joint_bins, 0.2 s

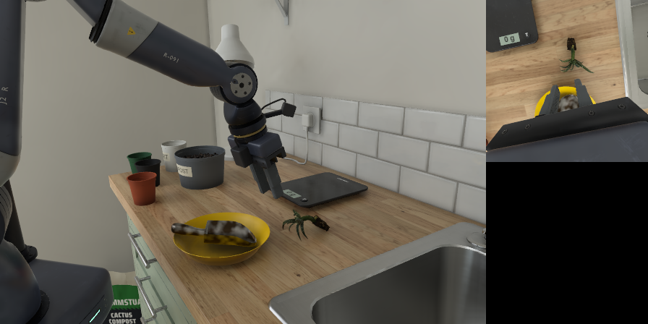R joints -41 28 90 2 44 -11, 430 334 111, 22 23 -95, 77 -63 3, 32. Torso joints 525. Camera 588 -352 377, -28 92 -28, 96 28 -5

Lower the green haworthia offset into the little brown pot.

137 137 122 148 117 143 75 128
